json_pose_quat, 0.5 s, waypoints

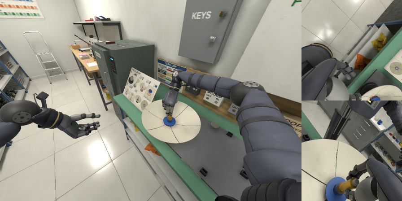R 525 -276 1034, -1 -1 -100, -69 72 0, 17, tips 15 31 124, 24 63 126, 6 62 125, -10 40 61, -21 39 55. L 506 121 1112, 24 -92 -31, -6 -33 94, 41, tips 15 -19 125, 23 -75 126, 7 -75 125, -10 -40 66, -21 -39 60. Base. Camera 134 -25 1469, 76 -24 -61, -30 -95 0
{"right": {"position": [0.525, -0.276, 1.034], "rotation": [0.004, 0.372, -0.928, 0.002], "gripper": 0.017, "thumb": [0.015, 0.031, 0.124], "index": [0.024, 0.063, 0.126], "middle": [0.006, 0.062, 0.125], "ring": [-0.010, 0.040, 0.061], "little": [-0.021, 0.039, 0.055]}, "left": {"position": [0.506, 0.121, 1.112], "rotation": [0.576, 0.807, 0.045, 0.119], "gripper": 0.041, "thumb": [0.015, -0.019, 0.125], "index": [0.023, -0.075, 0.126], "middle": [0.007, -0.075, 0.125], "ring": [-0.010, -0.040, 0.066], "little": [-0.021, -0.039, 0.060]}, "base": [0.000, 0.000, 0.000]}

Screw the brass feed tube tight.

{"right": {"rotation": [0.000, -0.145, -0.989, 0.000], "gripper": 0.002, "thumb": [0.017, 0.050, 0.117], "index": [0.022, 0.052, 0.123], "middle": [0.006, 0.053, 0.122], "ring": [-0.010, 0.041, 0.057], "little": [-0.021, 0.040, 0.052]}, "left": {"position": [0.506, 0.120, 1.112], "rotation": [0.575, 0.808, 0.045, 0.119], "thumb": [0.015, -0.018, 0.125], "ring": [-0.010, -0.040, 0.065], "little": [-0.021, -0.039, 0.059]}}
